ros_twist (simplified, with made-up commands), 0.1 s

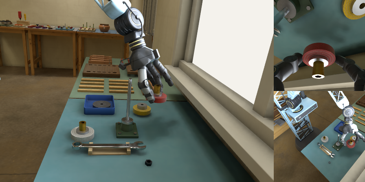R 803 37 146, 40 -24 -88, 51 86 0, 72, tips 0 -50 176, 30 108 169, 0 45 178, -30 108 169. Camera 617 -749 441, 14 93 -34, 99 -12 8

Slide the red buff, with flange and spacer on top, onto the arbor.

twist: {linear: {x: -0.030, y: -0.020, z: 0.135}, angular: {x: -0.01, y: 0.00, z: -0.08}}
gripper: {position: 0.057}
thumb: {thumb_x: 0.000, thumb_y: 0.000, thumb_z: 0.000}
index: {index_x: 0.000, index_y: 0.000, index_z: 0.000}
middle: {middle_x: 0.000, middle_y: 0.000, middle_z: 0.000}
ring: {ring_x: 0.000, ring_y: 0.000, ring_z: 0.000}
